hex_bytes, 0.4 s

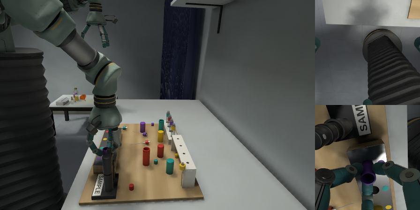R -144 331 506, -2 100 0, -80 -2 59, 19, tips 0 -16 147, 15 9 146, -16 9 146. L -302 39 1012, 0 100 0, 61 0 -79, 142, tips 0 82 147, 71 -41 147, -71 -41 147. Base. Camera 400, 1 33 94, 100 -4 0

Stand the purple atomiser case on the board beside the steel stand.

8098067E4800800800C6980078F8078528358057B1836804800800800800800800000800800800800800800800800800800800800
